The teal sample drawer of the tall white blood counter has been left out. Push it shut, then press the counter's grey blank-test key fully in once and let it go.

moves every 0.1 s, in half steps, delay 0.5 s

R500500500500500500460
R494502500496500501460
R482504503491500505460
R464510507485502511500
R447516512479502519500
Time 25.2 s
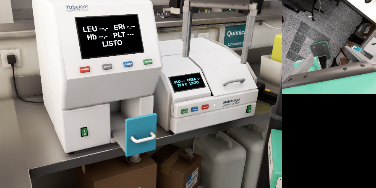C522 R539546407500600500406500535110e610526442

R432526518480502525460
R423536528486504529460
R421550537497506532460
R432562546512506532460
R448570549524506530460
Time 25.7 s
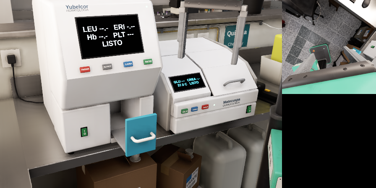C522 R534548408496600492407499536097e612525443

R463574549531506526460
R471576549536506522460e535512506
R477578547537504518462
R482584550539504517500
R485590553538504516500
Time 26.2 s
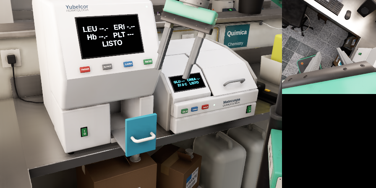C522 R516559416471595488411478539052e613528444

R489594553540502513500
R490596557540502513500
R493600559540502513500
R495600560537502512500
R495594558535500510500
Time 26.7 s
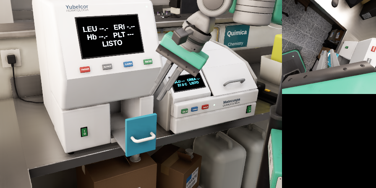C522 R509579429455588518418452531007e620532445

R496588556533498511500
R498572547528498510500
R500554535521498506500
R501534523512498505500
R501516510505500503500e499512498
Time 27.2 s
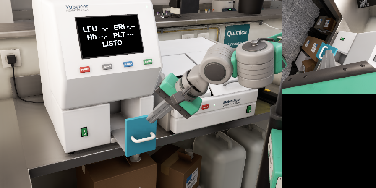C522 R507604444447572545424436514000e621537444

Re499508498
hold
hold
R494504514
R485508527
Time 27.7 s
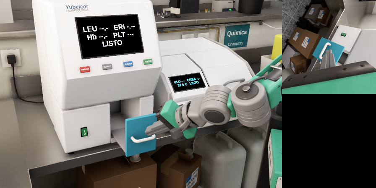C522 R507618454442559556429430500000e618542443

R480512537
R481510539
R482508537
R484504536
R481500541
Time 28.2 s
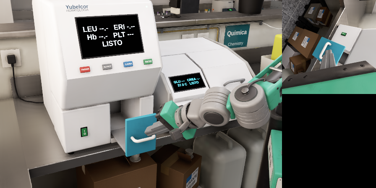C522 R506619455442559557429430500000e618543443

R476500551
R471500563
R468500568
R468500568
R468500566
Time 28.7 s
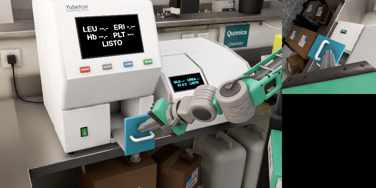C522 R501621466442559557429430500000e616543445

R473498556
R480498544
R488498529
R493498519
R495500512
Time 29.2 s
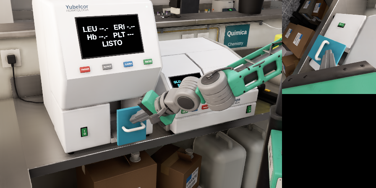C522 R493621482443559556428430500000e612543449

R495500510
hold
hold
hold
R499492490
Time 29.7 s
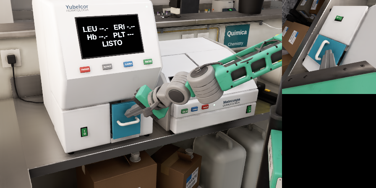C522 R490620489443559557429430500000e610544450

R501480475
R506462452
R511452434
R508440424499500498500
R500430425
R492418431
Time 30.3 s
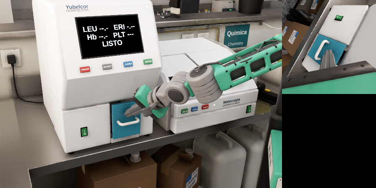C522 R490620489443559557428430500000e610544450

R484412442498500499500
R473406454
R467406466499500498500
R461404474499500498500e453506475
R459406481499500498500
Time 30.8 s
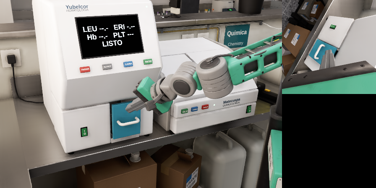C522 R491607474443559557428430500000e612541447

R456422501
R456444522500500500500
R466472533
R478490530
R491498517
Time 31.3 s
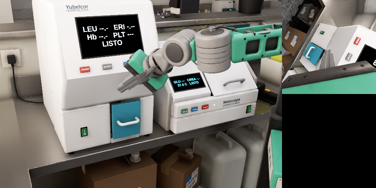C522 R483581462444561555427432501000e603540440

hold
hold
R500500500
hold
R499502502
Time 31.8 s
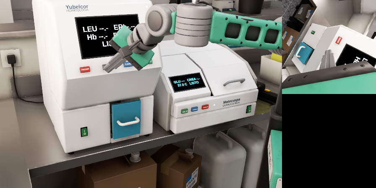C522 R475571467444562555427432502000e595541440

R497502505
R496504507
R495504510
R497506509
R497506509
R497504509
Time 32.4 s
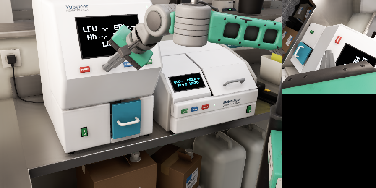C522 R475571467444561555427432501000e595541440

R495504510
R495506510
R495506512
R494508514
R491510517
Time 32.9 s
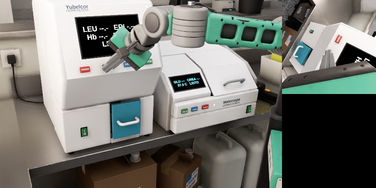C522 R474573469444561555427432501000e595542441

R499502502
R499502502
hold
hold
hold
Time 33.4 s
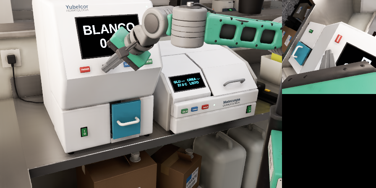C522 R473573470443561555427431501000e595542442

R497502505
R500500500
R506492486
R522484468500500500540
R548476452500500500540
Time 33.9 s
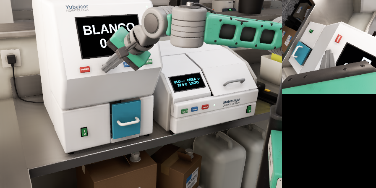C522 R473573470444561555427432501000e595542441

R570474447500500500540
R583478450500500500540
R580486461499500498540
R563490473499502498540
R542494485499502498540
R519498492499500498540
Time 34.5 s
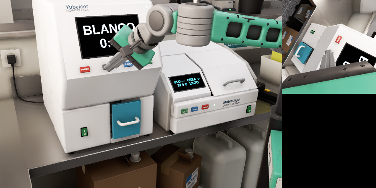C522 R478570465444561555427432501000e598540440

R508500500499500498540
R502502499499500498540
R498502501500502500540
R500500500500500500540
R500498500500500500540
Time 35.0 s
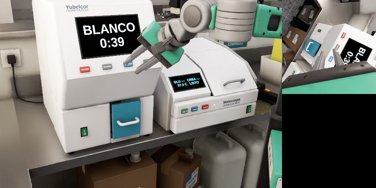C522 R495566456444561555427431501037e611534440

R500498500500500500532
hold
hold
hold
hold
